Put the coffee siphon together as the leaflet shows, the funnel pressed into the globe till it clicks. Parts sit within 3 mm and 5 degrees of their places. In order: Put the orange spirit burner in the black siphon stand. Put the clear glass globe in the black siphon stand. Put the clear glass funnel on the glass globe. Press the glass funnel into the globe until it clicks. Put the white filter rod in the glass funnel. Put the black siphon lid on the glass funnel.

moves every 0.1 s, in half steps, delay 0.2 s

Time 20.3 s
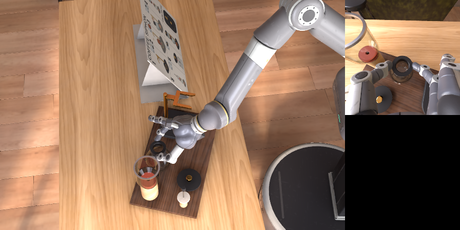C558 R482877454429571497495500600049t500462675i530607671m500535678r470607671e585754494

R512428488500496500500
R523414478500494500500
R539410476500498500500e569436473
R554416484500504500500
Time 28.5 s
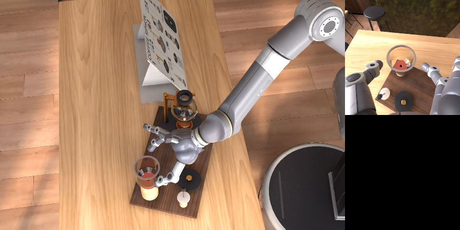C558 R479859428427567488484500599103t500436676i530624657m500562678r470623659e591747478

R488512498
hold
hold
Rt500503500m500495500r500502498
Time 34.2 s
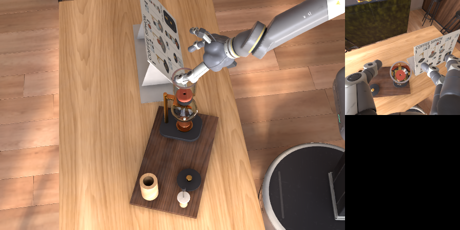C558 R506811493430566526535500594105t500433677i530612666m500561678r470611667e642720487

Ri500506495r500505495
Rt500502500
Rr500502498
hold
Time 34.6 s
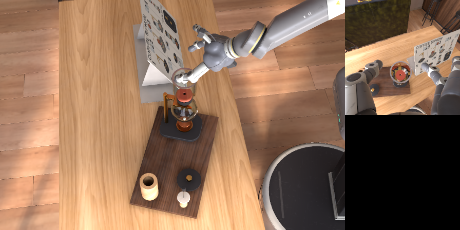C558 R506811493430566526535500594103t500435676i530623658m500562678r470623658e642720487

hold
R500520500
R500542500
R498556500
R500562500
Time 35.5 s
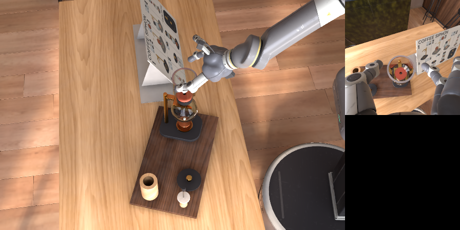C558 R506826493430567526535500594103t500435676i530624657m500562678r470625656e634722488

R502528500t500505500i500499501m500491500r500498502
R500522500t500502500i500501500m500498500r500500501
R500512500t500507500i500498502m500489500r500498502
Rt500500499i500500499m500503500r500501500
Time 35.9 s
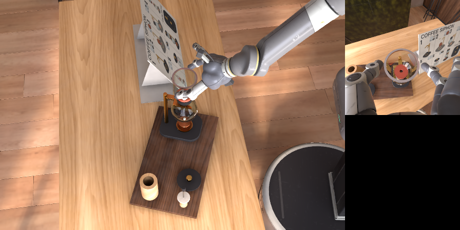C558 R506834493430567526535500594099t500437676i530624657m500560678r470624657e628724489

Rt500499500
Rt500501500m500496500
Rt500510500m500488500
Rt500512500m500488500
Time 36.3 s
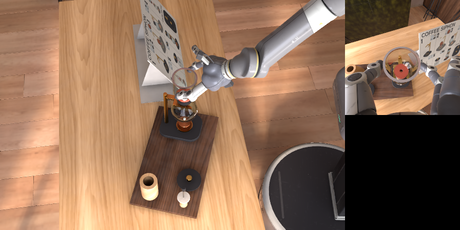C558 R506836493430567526535500594094t500440676i530621660m500557678r470625657e627724489

Rt500511500m500489500
Rt500499500m500499500
Rt500507500i500503497m500484498r500499500
Rt500517498i500499500m500470494r500496503
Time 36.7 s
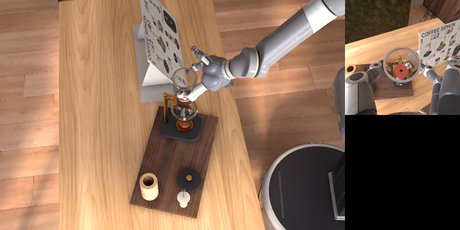C558 R506836493430567526535500594078t500447676i530619662m500548678r470623658e627724489

Rt500526496i500496503m500461490r500493506
Ri500495504m500464490r500493505
R500500500t500528495i500496503m500462489r500495504
Ri500497502r500495503
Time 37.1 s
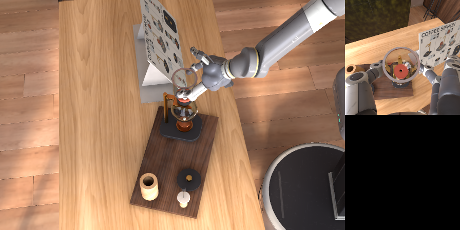C558 R506836493430567526535500594075t500446676i530614666m500545678r470616665e627724489

Rm500461489r500493504
Ri500498501r500495503
Ri500497502r500493504
R500504500i500496502r500493504
R500510500
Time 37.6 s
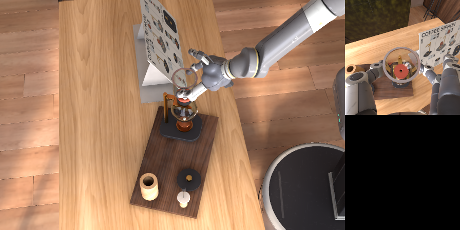C558 R506836493430567526535500594075t500447676i530609670m500545678r470607670e627725489

R502514500
R502518500i500496502r500497501
R500522500i500495503r500497501
R500526500
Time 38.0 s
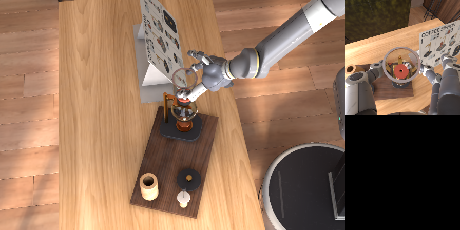C558 R506836493430566526535501594075t500447676i530604672m500545678r470600674e627725489

Ri500496502r500496501
R502524500
hold
hold
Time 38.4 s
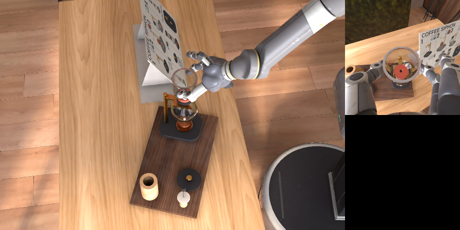C558 R506837493429566526535501594075t500448676i530600675m500546678r470597675e626725489

R502514500t500526496i500499500
R502504500
R500498500
R500494500i500498501
hold
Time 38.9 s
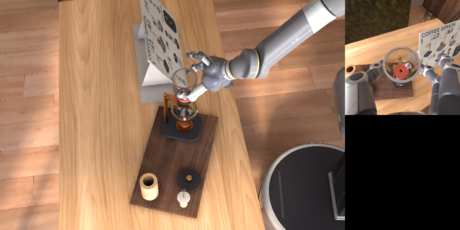C558 R506836493430566526535501593075t500447676i530597676m500545678r470594676e627725489

R500494500
hold
hold
hold
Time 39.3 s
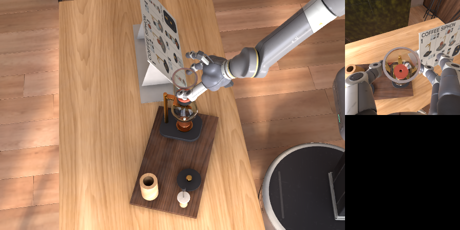C558 R506836493430567526535500594075t500447676i530595676m500545678r470594676e627725489

hold
hold
R502500500
R502500498
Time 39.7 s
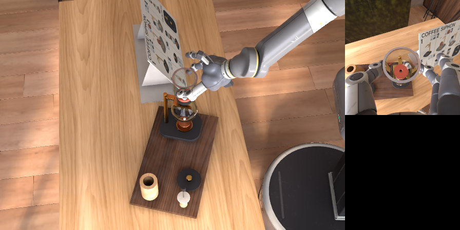C558 R506836493430567526535500594075t500447676i530595676m500545678r470594676e627724489

R502502498
Rt500520497m500470493
Rt500507500m500490499
Rt500499500m500501500
Rt500498500m500502500
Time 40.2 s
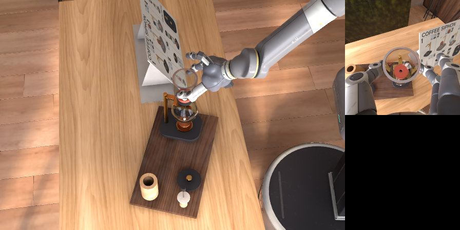C558 R506836493430567526535500593075t500447676i530595676m500545678r470594676e627725489

Rt500497500m500503500
R500500500t500497501m500503500
Rt500495501i500504498m500504500r500504498
Rt500495500i500510495m500507500r500510495
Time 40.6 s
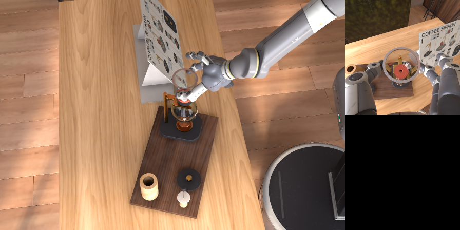C558 R506836493430567526535500594082t500444676i530595676m500549678r470594676e627724489

Rt500494500i500517491m500509500r500516492
Rt500496499i500519488m500508500r500521488
Rt500498499i500517487r500515490
Rt500501499i500512490r500513490
Ri500509493r500509493
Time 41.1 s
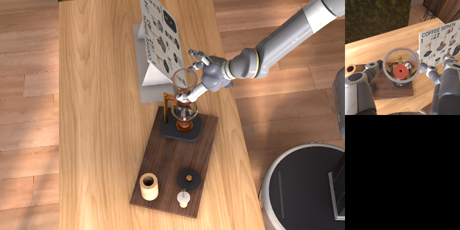C558 R506836493430567526535500594096t500438677i530611668m500558678r470610668e627725489

Rt500501500i500505496
R504496499
R517482493
R534464487t500504500i500502498m500496500
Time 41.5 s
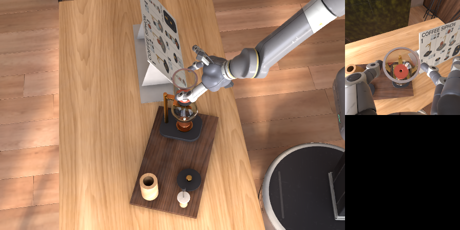C558 R506836493430567526535500594098t500438676i530625657m500559678r470624657e627725489

R547446477502498500500t500511500m500488500
R551438466502496502500t500511500m500488500
R542440447503488506500t500509500m500488500
R531446426503480510500t500506500m500488500
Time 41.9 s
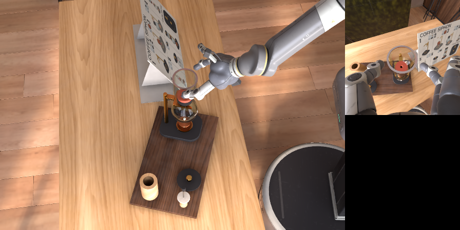C558 R511830491430567526535500594095t500440676i530621661m500558678r470624657e637721487

R521462414502472510500t500510500m500488500
R516482408502468510500t500511500m500488500
R510504420501470508500t500512500m500488500
R506520430501472504500t500512500m500488500
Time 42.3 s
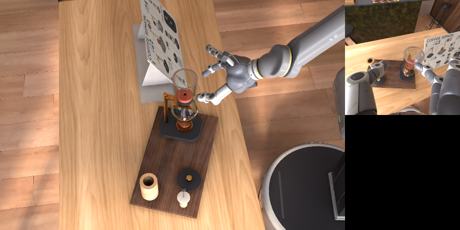C558 R520818477424562519524500597070t500450676i530621660m500543678r470624657e653719483

R502534433500470500500t500512500m500495500
R498544432497468496500t500508500m500499500
R491554431499468492500t500507498i500502498m500490497r500499501
R484558436502468486500t500505500i500503497m500497500r500500499
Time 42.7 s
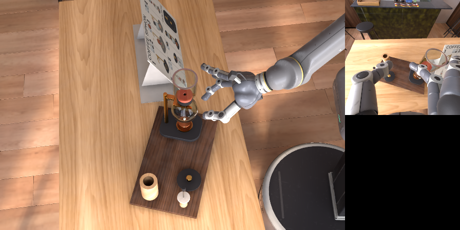C558 R522821457419558499498499600040t500464676i530621660m500528678r470624657e652719482

R481556442504470483500t500507498i500502498m500490497r500499501
R483548454504474483500t500500501i500504496m500503501r500501499
R484540462504478483500t500501500i500505496r500504496
R483534466504482485500t500499501r500503497
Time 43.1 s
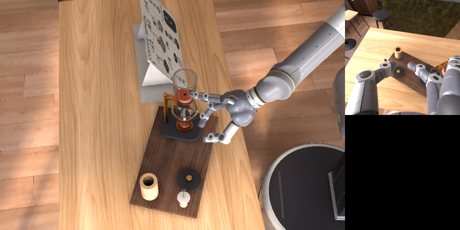C558 R520832444426565483478499597029t500471675i530620661m500523677r470623659e637721483

R486528472504486487500m500502501r500503497
R488524477504488489500
R491522481504488489500r500504496
R489522483502490490500
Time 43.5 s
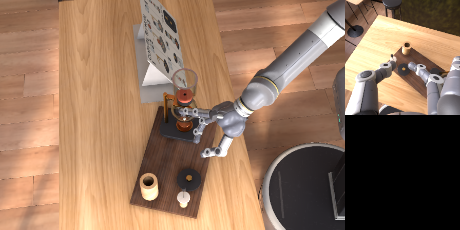C558 R516842435438574475462500592030t500472676i530624657m500525678r470622659e628724479

R484530476506486487500
R479544467509480482500
R478552461513478480500
R476550465513480480500
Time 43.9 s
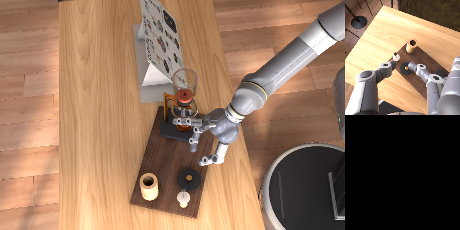C558 R514847430448580472453500588031t500472676i530625657m500526678r470622659e621728472

R482536472512484484500
R489524481509488491500
R494514489505492495500
R497508492501496496500
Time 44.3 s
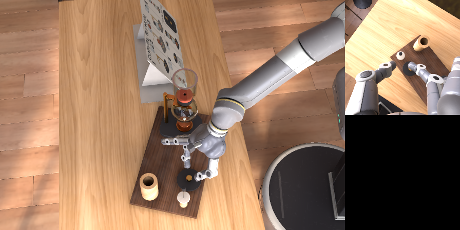C558 R509858422465590473440500580031t500472676i530625657m500526678r470622659e610736462

R497504496
R498502500500500500500
R500500500
hold
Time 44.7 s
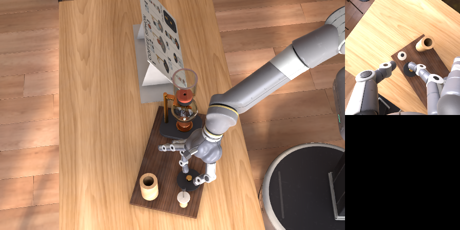C558 R508860421469591474437500578031t500472676i530625657m500526678r470622659e607739460

hold
R493518493
R483538484
R477548481
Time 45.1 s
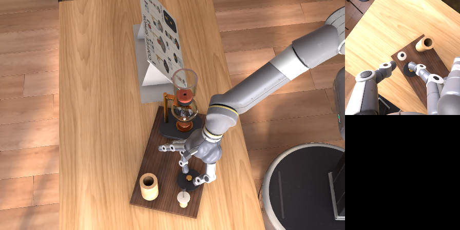C558 R508861420468591474437500578031t500472676i530625657m500526678r470622659e607739460

R477548481t500501500r500503497
R484538486t500504499i500498502m500495499r500502498
R488528490t500503500i500499500m500497500r500503497
R493514495t500503499i500499501m500495499r500502498
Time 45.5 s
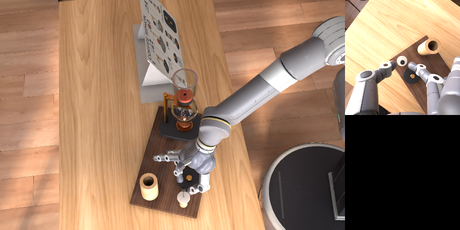C558 R503871416469592474437500578030t500472676i530625657m500525678r470622660e600745456

Rt500499500i500500499m500501500r500504497
Rt500500501i500504496m500501500r500505496
Rt500503501i500503497m500497501r500504496
Rt500504500
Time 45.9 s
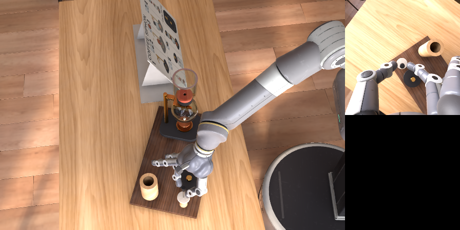C558 R502874415468591474437500578024t500474675i530622660m500522678r470622659e597748455

Rt500506500
Rt500506500m500494500
Rt500505500m500494500
Rt500506500m500494500
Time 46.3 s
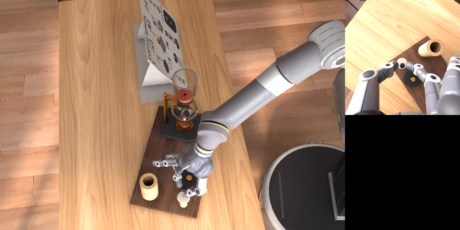C558 R502874415468591474437500578017t500478676i530621660m500519678r470621660e597748455

Rt500501499m500498499
R500500500t500504498i500502498m500494497r500503497
Rt500506497i500499501m500489495r500499500
Rt500509496i500495504m500486494r500495504
